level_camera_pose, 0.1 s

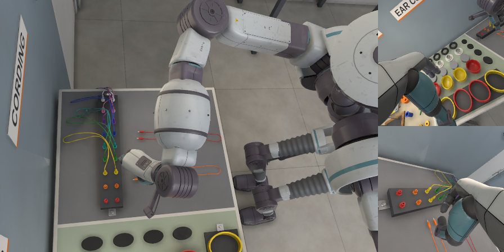R 28 1008 350, 4 99 16, -77 -7 64, 2, tips 24 42 133, 27 75 136, 9 54 92. L 376 815 -38, 0 100 0, 99 0 11, 119, tips 21 14 152, 30 -130 154, 6 -130 154. Base. Camera 1068, 17 87 46, 98 -19 0
R507752337504599516423493564002t500500500i500500500m500500500 L594704240500600500599500511119t500500500i500500500m500500500 B500500500

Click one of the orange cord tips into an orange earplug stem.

R510753337488599502446492583002
